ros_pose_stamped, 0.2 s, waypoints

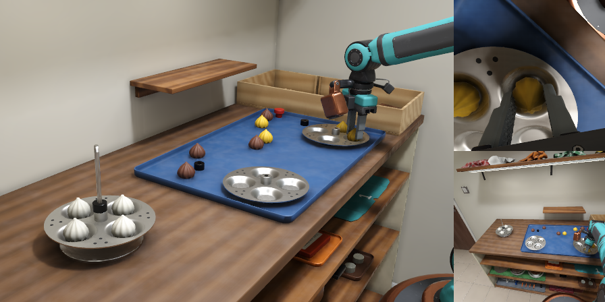R 482 -36 34, 0 0 -100, -90 44 0, 33. Camera -189 1239 492, 63 -69 -35, -73 -69 3
pose: {position: {x: 0.4817, y: -0.0363, z: 0.0339}, orientation: {x: 0.529, y: -0.848, z: 0.000, w: 0.001}}
gripper: {position: 0.0329}

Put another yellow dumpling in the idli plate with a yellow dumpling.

pose: {position: {x: 0.4825, y: -0.0364, z: 0.0337}, orientation: {x: 0.529, y: -0.848, z: 0.000, w: 0.002}}
gripper: {position: 0.0499}
